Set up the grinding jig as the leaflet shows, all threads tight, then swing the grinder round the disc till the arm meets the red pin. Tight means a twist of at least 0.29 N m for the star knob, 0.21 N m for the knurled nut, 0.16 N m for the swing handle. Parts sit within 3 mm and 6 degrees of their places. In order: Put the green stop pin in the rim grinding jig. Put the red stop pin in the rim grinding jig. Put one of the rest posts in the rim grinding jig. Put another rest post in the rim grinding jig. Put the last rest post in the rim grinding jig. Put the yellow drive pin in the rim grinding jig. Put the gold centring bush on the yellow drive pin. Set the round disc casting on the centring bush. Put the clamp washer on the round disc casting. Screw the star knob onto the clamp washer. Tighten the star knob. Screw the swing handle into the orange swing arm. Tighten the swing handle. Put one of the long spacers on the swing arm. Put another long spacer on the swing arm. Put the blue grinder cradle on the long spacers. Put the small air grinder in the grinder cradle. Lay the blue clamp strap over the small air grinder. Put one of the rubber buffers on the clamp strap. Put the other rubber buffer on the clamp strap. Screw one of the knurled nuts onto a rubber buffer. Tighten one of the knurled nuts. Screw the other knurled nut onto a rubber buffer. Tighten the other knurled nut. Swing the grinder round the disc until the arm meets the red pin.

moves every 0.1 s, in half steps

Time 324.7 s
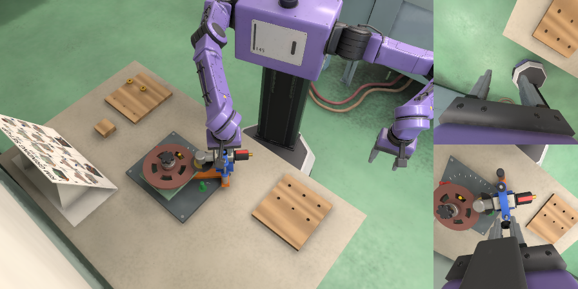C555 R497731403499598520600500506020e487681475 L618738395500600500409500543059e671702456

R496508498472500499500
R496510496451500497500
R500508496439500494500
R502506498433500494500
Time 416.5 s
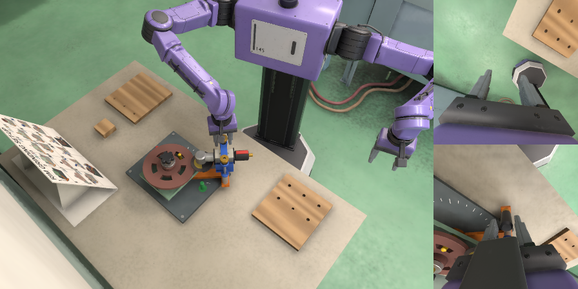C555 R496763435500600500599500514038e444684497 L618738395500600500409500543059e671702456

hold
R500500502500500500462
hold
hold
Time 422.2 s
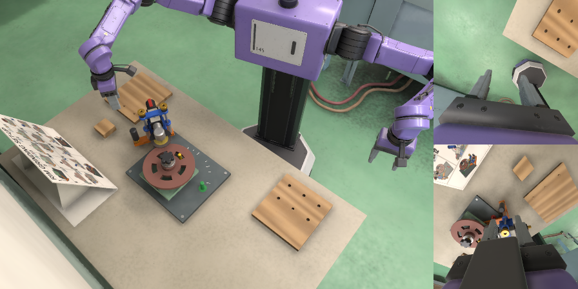C555 R406726453500600500478500597040e431671533 L618738395500600500409500543059e671702456

hold
hold
hold
hold
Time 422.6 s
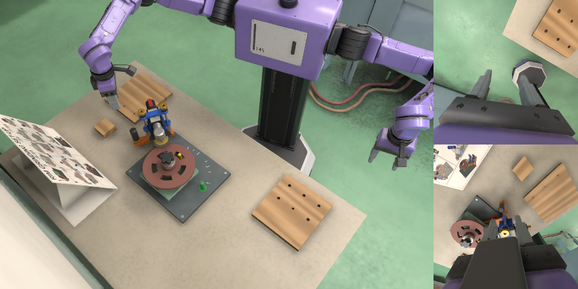C555 R406725453500600500478500597040e431671532 L618738395500600500409500543059e671702456

hold
hold
hold
hold
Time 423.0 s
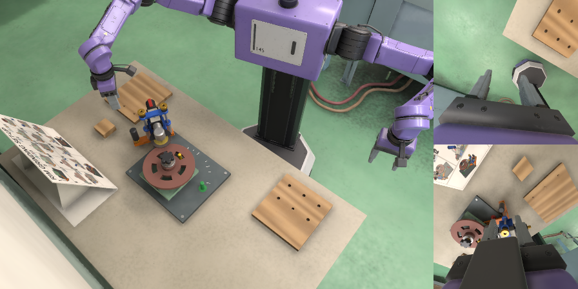C555 R406726453500600500478500597040e431671532 L618738395500600500409500543059e671702456

done
